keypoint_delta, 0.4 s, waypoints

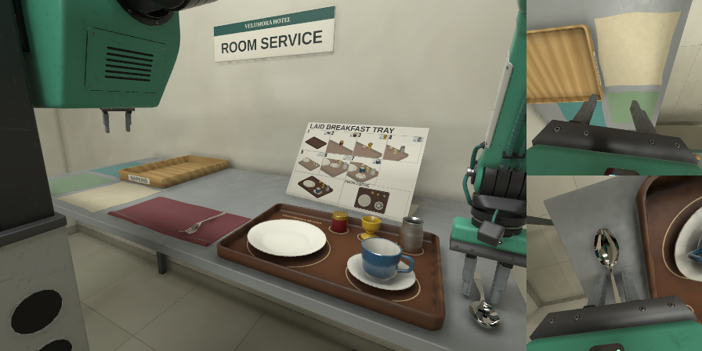R 381 315 412, 1 100 0, -83 1 56, 28. L -550 92 1048, -18 97 18, -71 0 -70, 62. Base. Camera 335, 0 25 97, 100 0 0

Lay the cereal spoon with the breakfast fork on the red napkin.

R501500500495500503503500497 L499501500500499501501499501 B500501500
